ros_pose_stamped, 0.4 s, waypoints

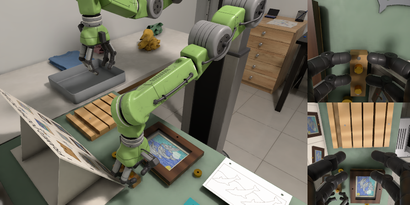R 478 -145 261, -1 0 -100, -100 1 1, 38, tips 18 -27 146, 18 27 146, -18 27 146, -18 -27 147. L 600 155 44, 1 -1 -100, 100 -1 1, 20, tips 19 18 131, 18 -18 130, -18 -18 131, -18 18 131. Base. Camera 866 480 610, -60 -56 -58, -68 73 0
right_pose: {position: {x: 0.4779, y: -0.1450, z: 0.2610}, orientation: {x: 0.705, y: -0.709, z: -0.003, w: 0.001}}
right_gripper: {position: 0.0377}
right_thumb: {thumb_x: 0.0183, thumb_y: -0.0268, thumb_z: 0.1462}
right_index: {index_x: 0.0184, index_y: 0.0269, index_z: 0.1461}
right_middle: {middle_x: -0.0184, middle_y: 0.0271, middle_z: 0.1463}
right_ring: {ring_x: -0.0184, ring_y: -0.0266, ring_z: 0.1465}
left_pose: {position: {x: 0.5999, y: 0.1548, z: 0.0438}, orientation: {x: 0.709, y: 0.705, z: 0.000, w: 0.004}}
left_gripper: {position: 0.0204}
left_thumb: {thumb_x: 0.0187, thumb_y: 0.0183, thumb_z: 0.1307}
left_index: {index_x: 0.0184, index_y: -0.0181, index_z: 0.1305}
left_middle: {middle_x: -0.0184, middle_y: -0.0183, middle_z: 0.1306}
left_ring: {ring_x: -0.0184, ring_y: 0.0183, ring_z: 0.1306}
base: {forward: 0.0000, left: 0.0000, turn_left: 0.000}

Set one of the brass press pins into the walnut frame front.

right_pose: {position: {x: 0.4783, y: -0.1451, z: 0.2608}, orientation: {x: 0.705, y: -0.709, z: -0.003, w: 0.001}}
right_thumb: {thumb_x: 0.0183, thumb_y: -0.0269, thumb_z: 0.1461}
right_index: {index_x: 0.0184, index_y: 0.0267, index_z: 0.1461}
right_middle: {middle_x: -0.0184, middle_y: 0.0268, middle_z: 0.1463}
right_ring: {ring_x: -0.0184, ring_y: -0.0269, ring_z: 0.1466}
left_pose: {position: {x: 0.6010, y: 0.1568, z: 0.0301}, orientation: {x: 0.707, y: 0.707, z: 0.000, w: 0.001}}
left_thumb: {thumb_x: 0.0187, thumb_y: 0.0183, thumb_z: 0.1300}
left_index: {index_x: 0.0184, index_y: -0.0184, index_z: 0.1306}
left_middle: {middle_x: -0.0184, middle_y: -0.0182, middle_z: 0.1308}
left_ring: {ring_x: -0.0184, ring_y: 0.0186, ring_z: 0.1307}
base: {forward: 0.0000, left: 0.0001, turn_left: 0.000}
